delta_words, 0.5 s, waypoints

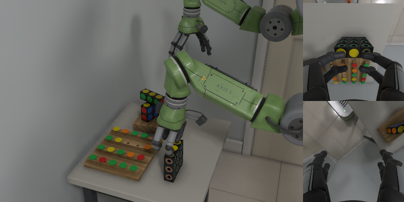R 132 552 1239, 0 100 0, -88 0 -48, 126, tips 18 -74 147, 18 74 147, -18 74 147, -18 -74 147. L 32 647 818, -13 99 5, -39 0 -92, 33, tips 18 24 130, 18 -25 131, -18 -21 130, -18 21 130. Base. Camera 1518, -1 52 86, 100 2 0

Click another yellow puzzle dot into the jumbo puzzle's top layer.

Rm500500500 L left 10 down 1 near 15 tipnear 2 tipleft 1 close 3t500499501i500501500m500499500r500501500 B500500500
